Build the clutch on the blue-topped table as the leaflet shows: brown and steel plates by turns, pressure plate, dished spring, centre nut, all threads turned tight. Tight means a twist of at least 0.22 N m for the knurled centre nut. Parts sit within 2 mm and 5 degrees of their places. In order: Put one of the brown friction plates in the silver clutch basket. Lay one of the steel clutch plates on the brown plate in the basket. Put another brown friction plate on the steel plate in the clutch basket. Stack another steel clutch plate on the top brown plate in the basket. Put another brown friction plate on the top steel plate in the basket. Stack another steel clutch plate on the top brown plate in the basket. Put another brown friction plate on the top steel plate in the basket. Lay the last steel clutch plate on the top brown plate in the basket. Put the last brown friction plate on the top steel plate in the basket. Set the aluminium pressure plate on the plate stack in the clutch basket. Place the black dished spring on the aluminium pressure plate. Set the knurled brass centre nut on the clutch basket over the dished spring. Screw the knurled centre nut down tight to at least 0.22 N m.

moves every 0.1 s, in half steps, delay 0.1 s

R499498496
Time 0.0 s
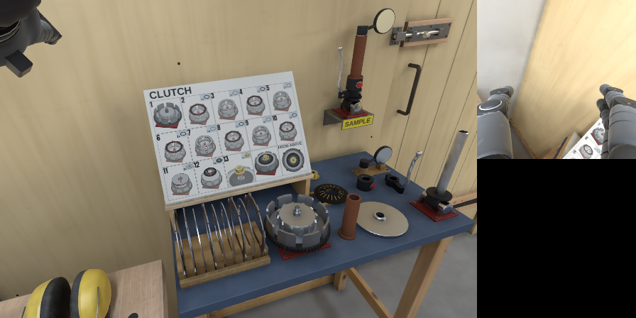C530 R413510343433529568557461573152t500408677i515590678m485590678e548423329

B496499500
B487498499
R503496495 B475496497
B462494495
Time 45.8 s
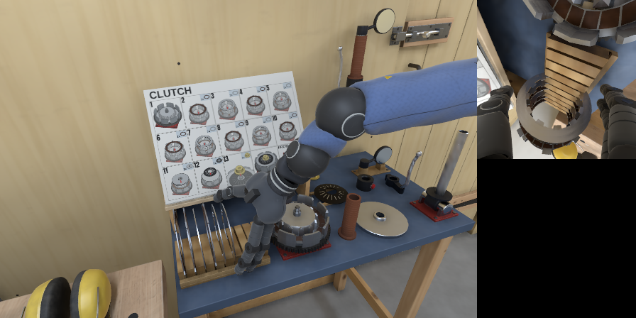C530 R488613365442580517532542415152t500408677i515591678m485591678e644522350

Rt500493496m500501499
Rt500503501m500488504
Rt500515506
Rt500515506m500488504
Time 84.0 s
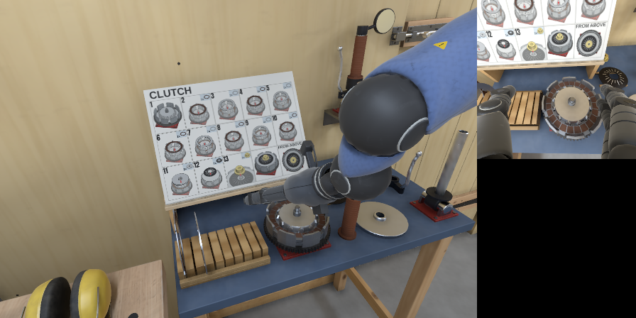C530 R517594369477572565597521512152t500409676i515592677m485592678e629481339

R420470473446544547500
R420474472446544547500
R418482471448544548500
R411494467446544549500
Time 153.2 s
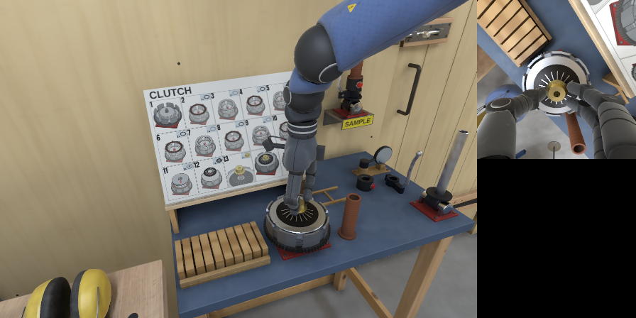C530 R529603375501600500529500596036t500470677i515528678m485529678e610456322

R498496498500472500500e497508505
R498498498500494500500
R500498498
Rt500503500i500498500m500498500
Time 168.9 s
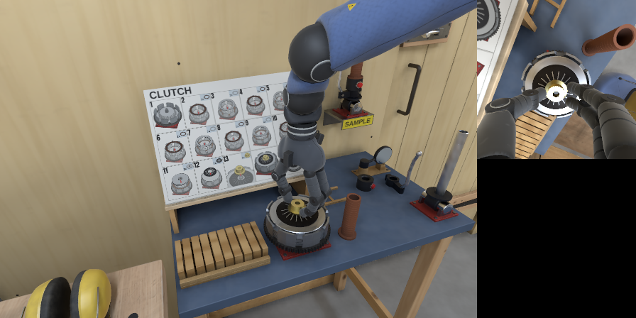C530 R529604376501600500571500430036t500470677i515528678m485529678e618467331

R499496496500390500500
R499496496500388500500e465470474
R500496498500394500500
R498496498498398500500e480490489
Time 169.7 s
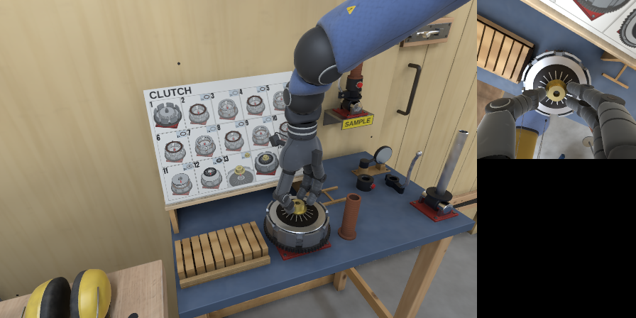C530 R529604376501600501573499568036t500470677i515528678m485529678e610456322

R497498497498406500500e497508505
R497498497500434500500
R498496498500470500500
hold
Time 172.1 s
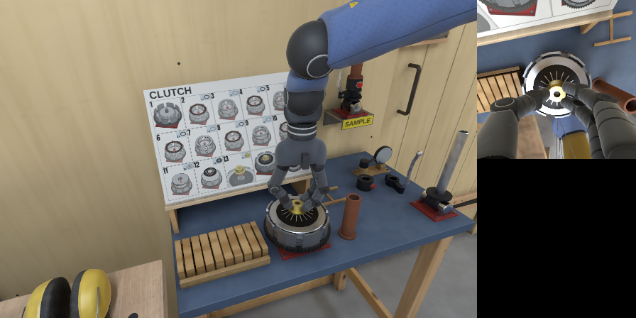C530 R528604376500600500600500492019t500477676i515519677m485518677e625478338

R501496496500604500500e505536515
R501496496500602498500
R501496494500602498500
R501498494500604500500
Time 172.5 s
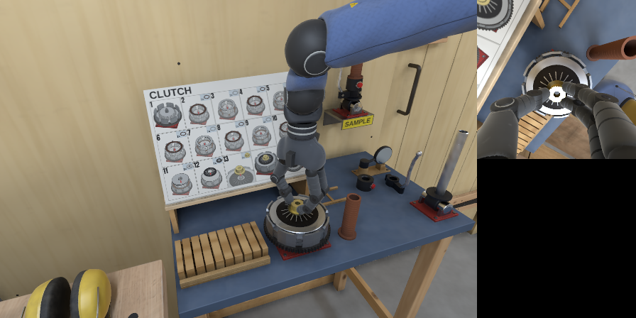C530 R528604376500600500568500426019t500477676i515519677m485518677e628485341

R501496494500604500500e506534512
R501496494500604500500
R499496494500602500500
R499496494500602500500
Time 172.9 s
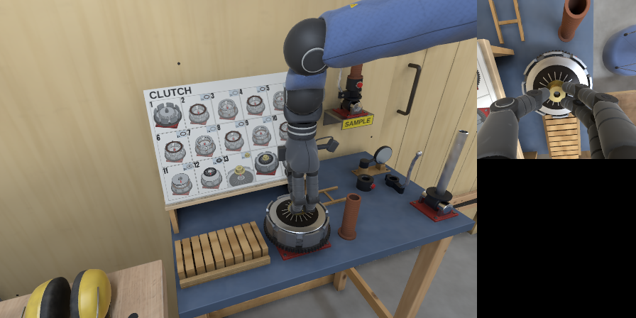C530 R529604376500600500499500400019t500477676i515519677m485518677e630492343

R499496494500604498500e498528508
R499496494500598498500e493510503
R497496493502584498500e487478493
R497496493502570500500e483452484
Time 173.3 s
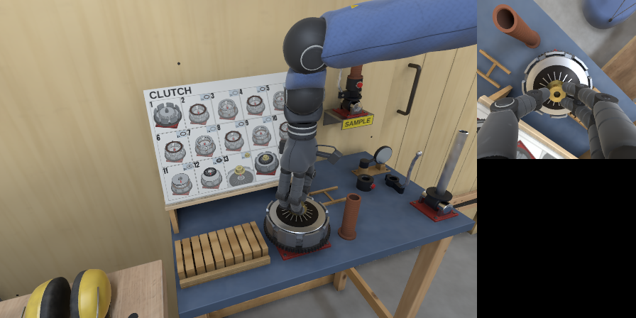C530 R529604376501600500428500431019t500477676i515519677m485519678e630495344

R497496493500566500500e480446481
R499496494500558500500e486470489
R499496496500542500500
R499496496500530500500
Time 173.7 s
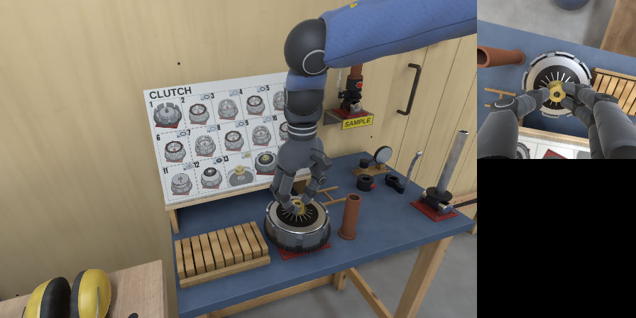C530 R529604376501600500407501464019t500477676i515519677m485519678e628487342

R498498498500490500500
R498498498
hold
hold
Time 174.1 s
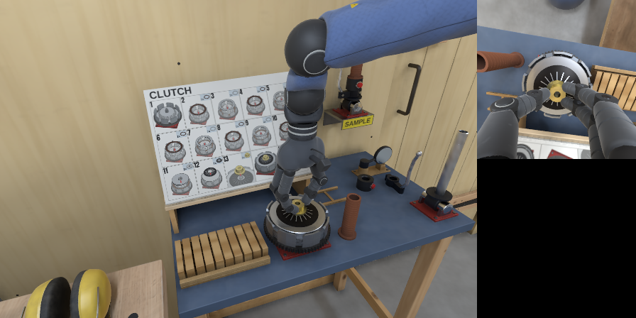C530 R529604376501600500406501465019t500477676i515519678m485519678e628488342

hold
R498498498500506500500
R498498498500512500500
R498498498500514498500t500526489i500481492m500482492
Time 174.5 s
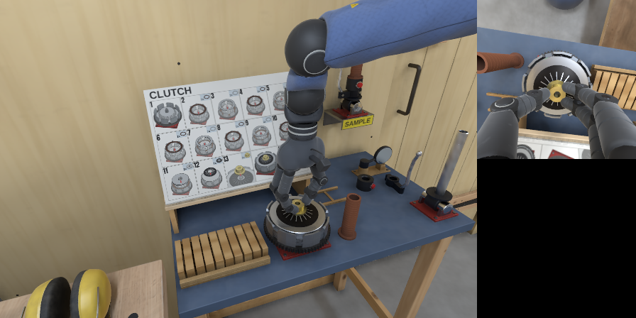C530 R529604376500600500405500468019t500477676i515519678m485519678e628488342

R498498498500514498500t500527488m500481492
R498498498502512500500t500528487i500480491m500480491
R498498498502510500500
hold
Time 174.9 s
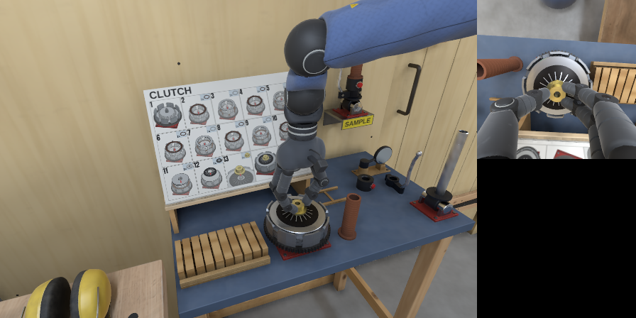C530 R529604376500600500403500476019t500477676i515519677m485519678e629489342

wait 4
R498496498t500515495i500490497m500490497
R498494498t500499500i500499500m500499500
Rt500498500i500501500m500501500
R498490498t500498500i500502500m500502500
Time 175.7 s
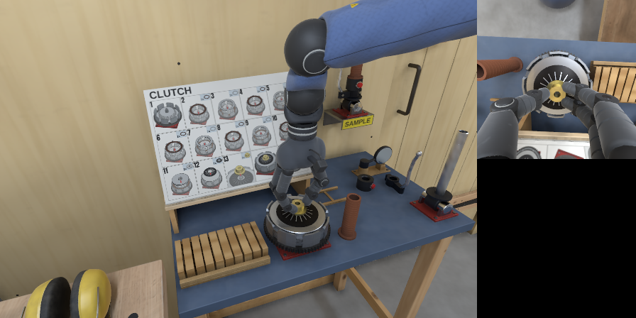C530 R529604376501600501403501476021t500476676i515520678m485520678e629489342

R500480498t500498499i500503499m500503499e492478492
R501464496t500493500i500509500m500510500e489456483
R500440490504500501500t500484500i500518500m500518500e501446480
R503422478510500502500t500485500i500519500m500518500e519448480
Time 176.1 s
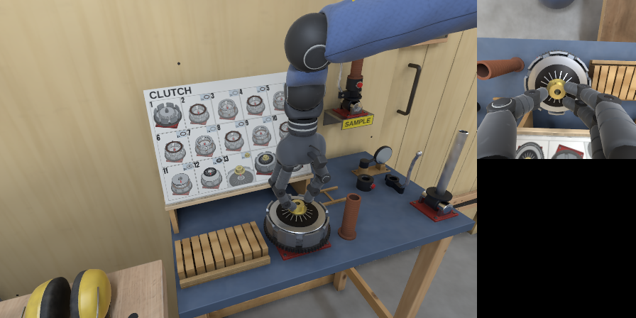C530 R529601376501600501403501478030t500472676i515524677m485524677e628484340

R508414455523500505500i500513500m500512500e549444476
R516416432537500508500m500506500e566438470
R519418416547500511500t500498500e568434464
R518422412550500514500e552434461
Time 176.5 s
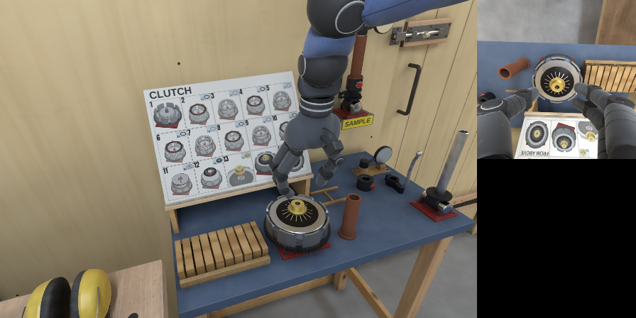C530 R531585369497599516402500478062t500457676i515542678m485541678e637471335

R515432417546500513500e529440462
R515440427541500509500e510444463
R510456447530500505500e498456471
R506472464520500503500e492458473
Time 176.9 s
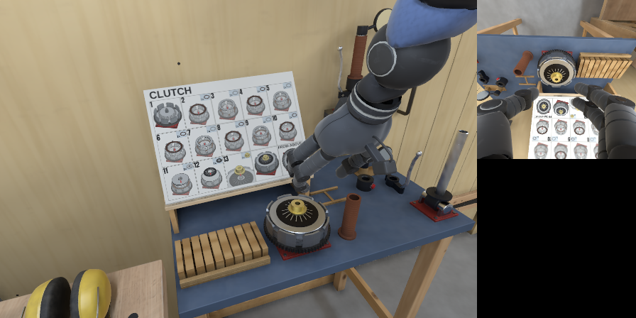C530 R535570353487587548403498478064t500456676i515542678m485542678e645456326

R502486482e494472482
R500494492502500500500e500488492
hold
R500498498
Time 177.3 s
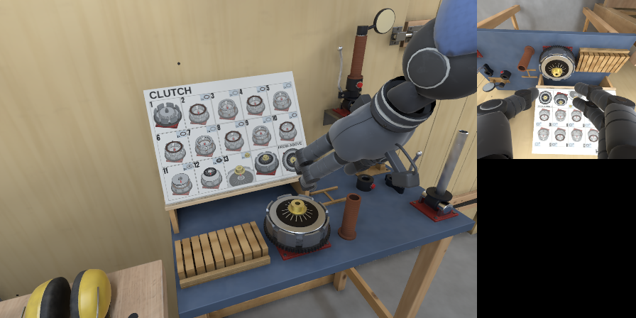C530 R536566349486582556403498477064t500456676i515542678m485542678e643450322

hold
hold
hold
hold
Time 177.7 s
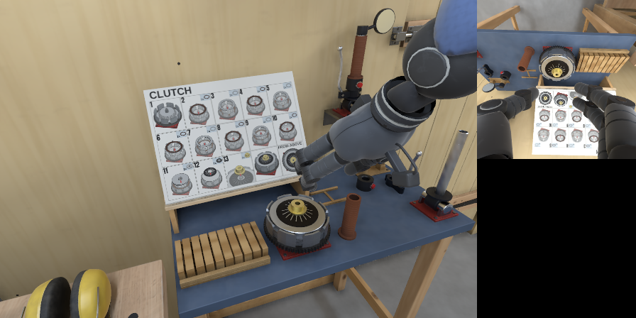C530 R536566349486582555403498477064t500456676i515542678m485542678e643450322

hold
hold
hold
hold
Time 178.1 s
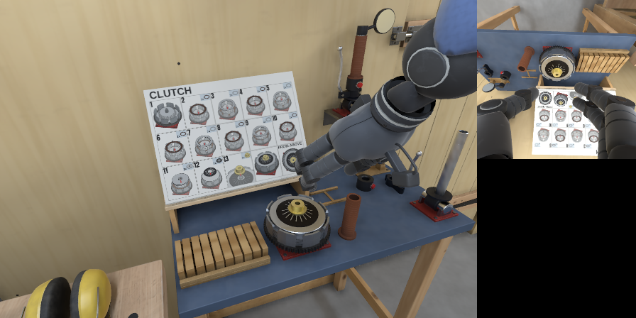C530 R536566349486582555403498477064t500456676i515542678m485542678e643450322

hold
hold
hold
hold
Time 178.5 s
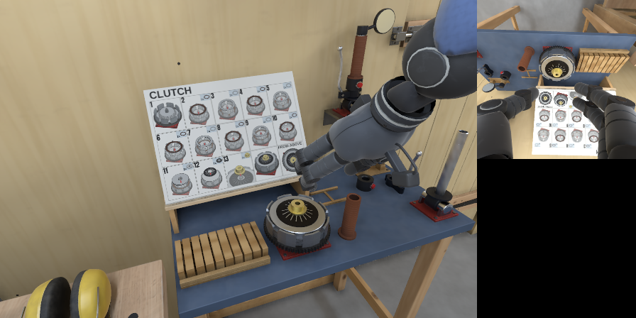C530 R536566349486582555403498477064t500456676i515542678m485542678e643450322

done
